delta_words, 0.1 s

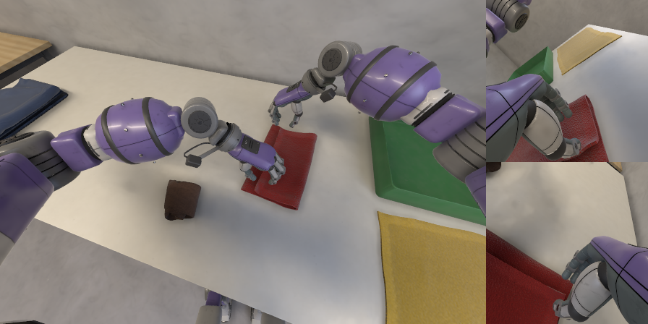R 137 409 409, 13 99 -6, -90 14 41, 35, tips 16 24 124, 21 73 125, 4 75 125, -12 75 121. L 50 410 206, 20 98 -5, -95 21 23, 35, tips 15 -24 124, 21 -72 125, 4 -74 125, -13 -76 122. Base. Head 5 58. Camera 483, 0 85 53, 100 0 0

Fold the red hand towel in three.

R left 2 down 20 away 3 ccw 1 tipright 1 open 6t500495501i500502500r500500500 L left 3 down 21 near 3 cw 1 tipleft 1 open 6t500505500i500498500r500500500 B500500500
